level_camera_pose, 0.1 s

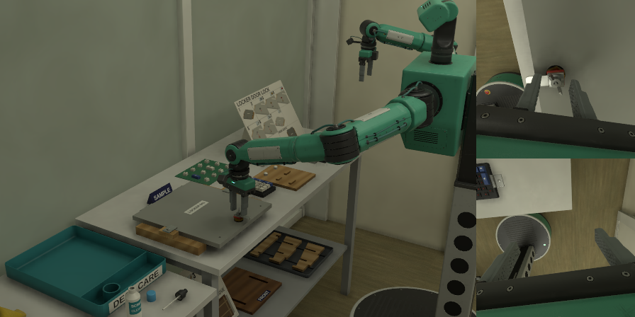R 571 700 2650, -1 100 0, 46 1 89, 110. L 3 941 1817, -1 100 0, -68 0 73, 41. Base. Camera 1887, 0 38 92, 100 0 0
R643675913499600500546501589110 L501735704499600500432500573041 B500500500

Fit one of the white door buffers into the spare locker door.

L501734704500600500432500573041
